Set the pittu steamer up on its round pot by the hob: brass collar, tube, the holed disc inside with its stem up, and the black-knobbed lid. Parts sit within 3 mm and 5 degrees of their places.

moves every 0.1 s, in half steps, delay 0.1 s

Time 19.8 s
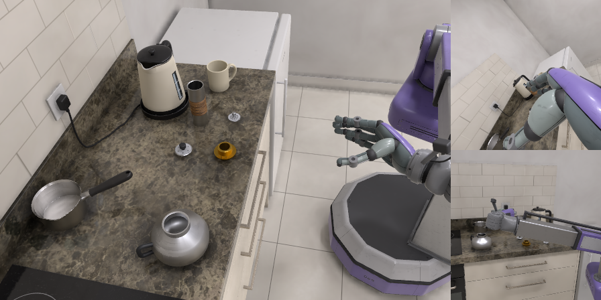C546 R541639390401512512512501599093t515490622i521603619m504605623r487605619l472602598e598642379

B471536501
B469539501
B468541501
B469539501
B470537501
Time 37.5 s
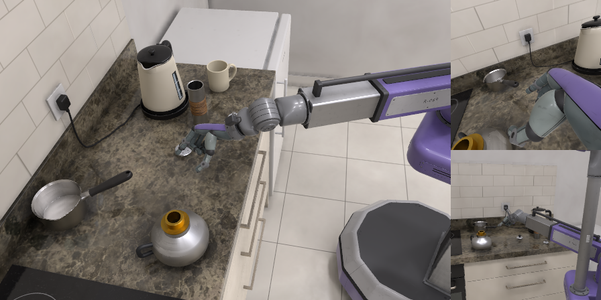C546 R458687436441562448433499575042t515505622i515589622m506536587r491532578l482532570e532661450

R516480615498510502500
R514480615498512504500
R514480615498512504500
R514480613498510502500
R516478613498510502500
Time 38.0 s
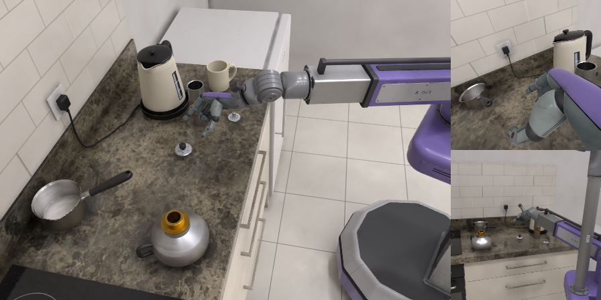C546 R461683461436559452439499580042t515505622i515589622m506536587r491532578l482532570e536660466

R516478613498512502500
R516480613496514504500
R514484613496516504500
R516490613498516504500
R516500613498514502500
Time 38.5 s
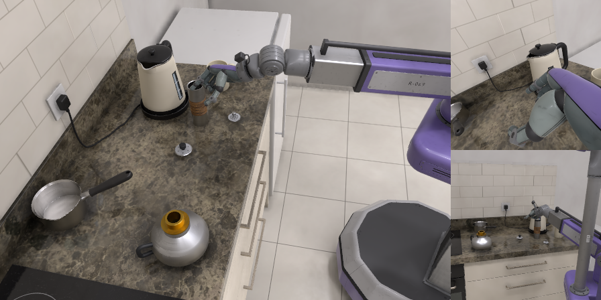C546 R464678489430557457448500585042t515505622i515589622m506536587r491532578l482532570e541657485

R516512613498510502500
R514524611498508502500
R513534601500506502500
R512540585500506502500
R510532561
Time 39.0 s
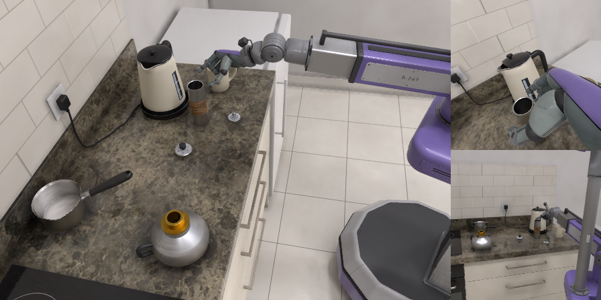C546 R467684515426555462454500589042t515505622i515589622m506536587r491532578l482532570e544661505

R507522540500504500500
R505508520
hold
hold
hold
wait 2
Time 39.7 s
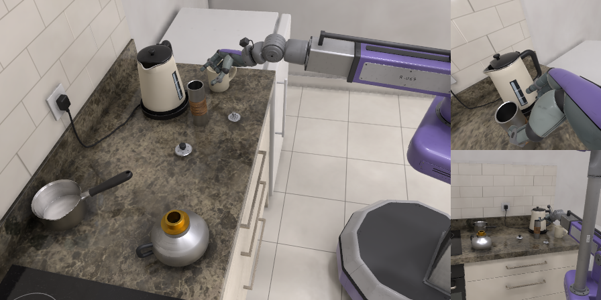C546 R468688522425555463456500590042t515505622i515589622m506536587r491532578l482532570e545666511

R502498500
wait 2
R494504494
R483512489
R468524480
R458532475
R462530479
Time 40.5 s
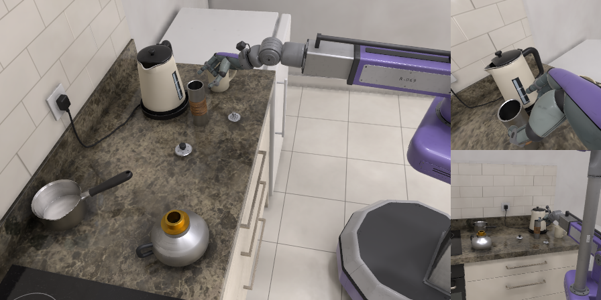C546 R464691520425555463456500590042t515505622i515589622m506536587r491532578l482532570e539669508

R475524486
R489512493
hold
hold
hold
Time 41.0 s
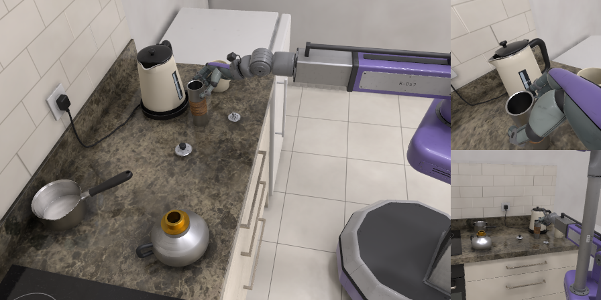C546 R459696517425555463456500590042t515505622i515589622m506536587r491532578l482532570e535672507

hold
Rt500501500i500498500
Rt500505500i500495501
Ri500496500
Rt500503500i500494500
hold
Rt500501500i500495500
Ri500498500
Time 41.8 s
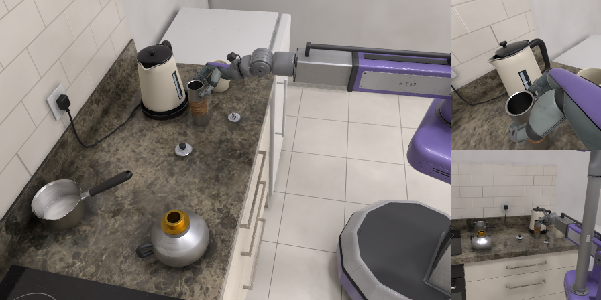C546 R459696517425555463456500590034t515510622i516582623m506536587r491532578l482532570e535672507

Rt500502500
Rt500504500
Rt500504500
Rt500504500
Rt500503500
Rt500499500i500497500
Rt500505499i500489500m500500498r500499498l500500499
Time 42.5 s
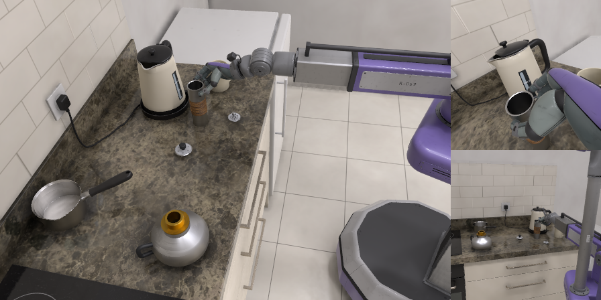C546 R459696517425555463456500590029t515515622i516581623m506536587r491532578l482532570e535672507

Rt501513498i501482499m500498496r500499496l501499497
Rt501519496i501480498m500498496l502499496
R502496500m500498496r500499496l502499496
R502486500t502520496i502481498m500498496r500499496l502499496
R502474496m500499496r500499496l501499496
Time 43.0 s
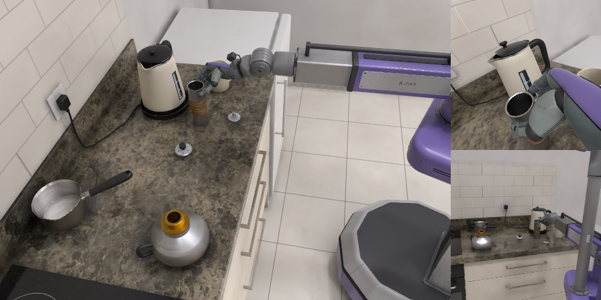C546 R459695517425555463456500590026t515515622i515578623m506534582r491531574l483531565e535672507

R503458480m500499496r500499496l501499496
R503452460500498502500m500499496r500499496l500500497
R503452430502494502500m500499496r500499496l500500497
R501458406502492504500m501499496r500499496
R502462392502490504500m501499496r500499496l500501498
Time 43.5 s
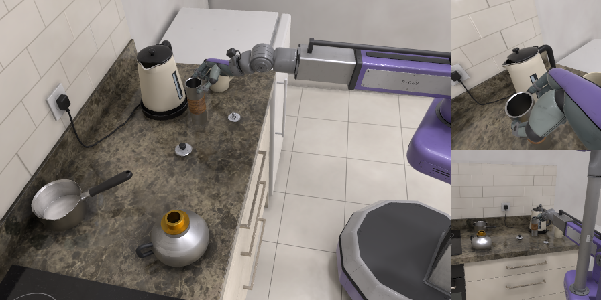C546 R458686507426555462454499589025t514515622i516578623m506532575r492529569l483530559e535665501

R502462390502490504500m500500497r500500496
R502462392504490504500
R500464392504490504500m500501498r500500497
R500464392502488504500
R500462392502488504500
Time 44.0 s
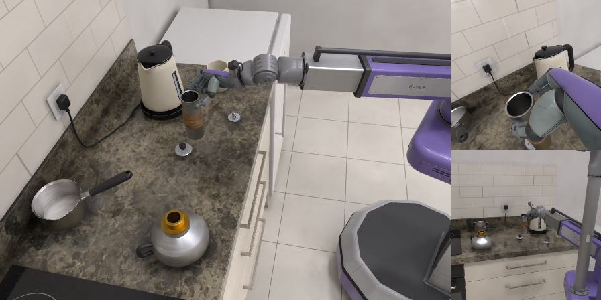C546 R458678480427554458447495585025t515515622i516578623m507532571r492529565l483531557e536660481

R502462392502490502500
R502462392504490502500
R502462390502490504500
R500464394502488504500
R500464392502490504500
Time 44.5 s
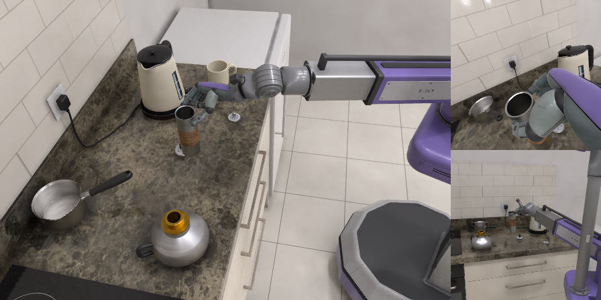C546 R457669450430554453440491579025t515515622i516578623m507532570r492528565l483531557e535652458

R500462392504490504500
R502462392504488504500
R502464392504486504500
R500468392504486504500
R500472390504486506500
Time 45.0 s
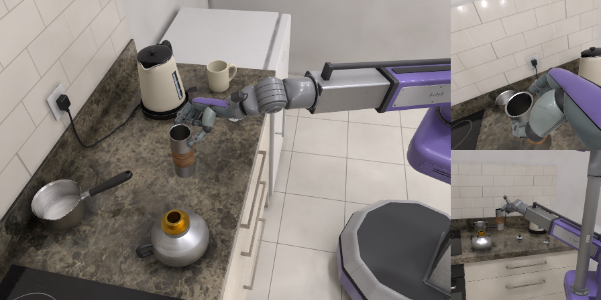C546 R457662426433554449434487574025t515515622i516578623m507532570r492528565l483531557e534647443

R500480388502488504500
R502488390502490504500
R500496396
R501502408500494502500
R501506432
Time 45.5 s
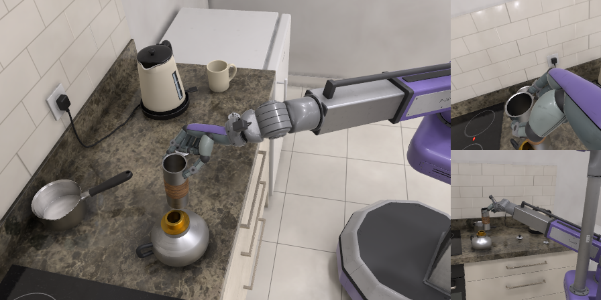C546 R456659397436554445428483568025t515515622i515578623m507532570r492528565l483531557e532645418

R503504458500496502500
R503502482
R504498496
hold
R502496502
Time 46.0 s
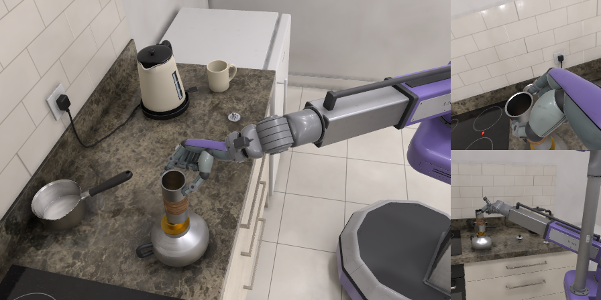C546 R456660391436554444427483566025t515515622i515578623m507532570r492528565l483531557e532646414

hold
hold
hold
R502496504
hold
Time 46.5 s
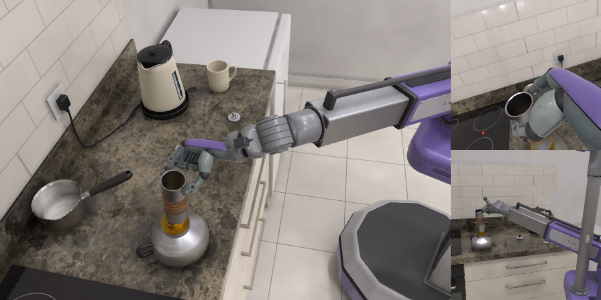C546 R456660391437554444427483566025t515515622i515578623m507532570r492528565l483531557e531646414

hold
hold
R498502500498500502500
R494508500496500504500
R494512500
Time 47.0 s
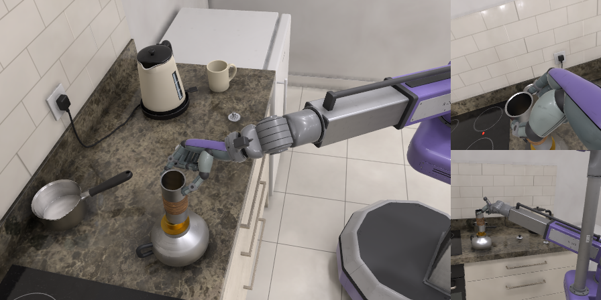C546 R456661391436553444427483567025t515515622i515578623m507532570r492528565l483531557e531647414

R498512502
R498506504
R497502508
R495500508
R495502508498500498500
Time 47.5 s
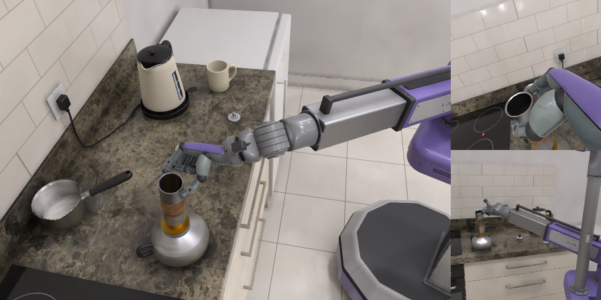C546 R454663392436552444428483567025t515515622i515578623m507532570r492528565l483531557e530650415

R493502511496500494500
R491502513493500492500
R489504515491500491500
R487508515489500489500
R487510517489500489500
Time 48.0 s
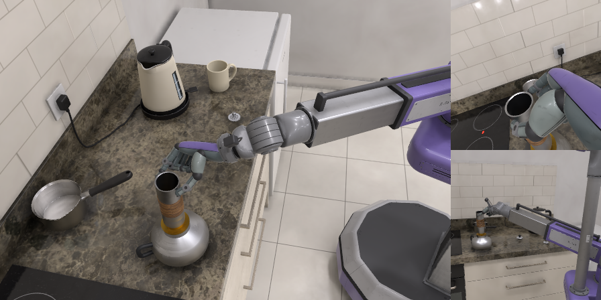C546 R452665394439552441427490567025t515515622i515578623m507532570r492528565l483531557e527649417

R489510515491500489500
R493510511493500492500
R496508506496500496500
R500504504
hold
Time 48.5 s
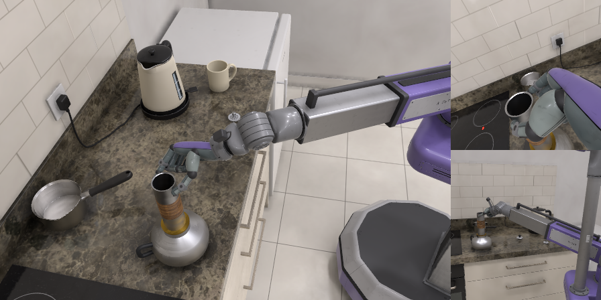C546 R449668396442552437426499568025t515515622i515578623m507532570r492528565l483531557e523650420

R502498502
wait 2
Rt501510499i500490500
Rt499500500i499500500r500500501l500500501
Rt500499500i501500500r500500499l501500500
Rt500499500i501500500r500500499l501500500
Ri501500500r500500499l500500499
Rt500499500i500501500l499500500
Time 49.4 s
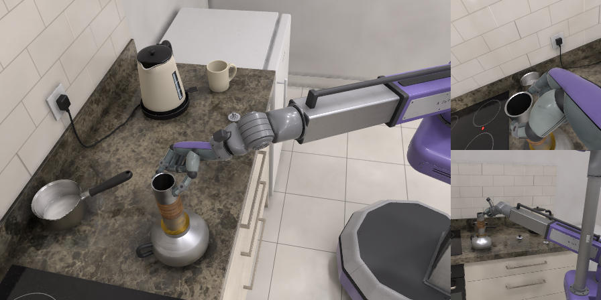C546 R449668396442552438426499568028t515513622i516580623m507532570r492528565l483531557e523650420

Rt500495500i500505500m500500501r500500501l500500501
Rt500491500i500509499m500501508r500501506l500500506
Rt500494500m499502509l500501509
Rt499498500i499504500m499502509l500500506
Rm499503508r499501503l500500506
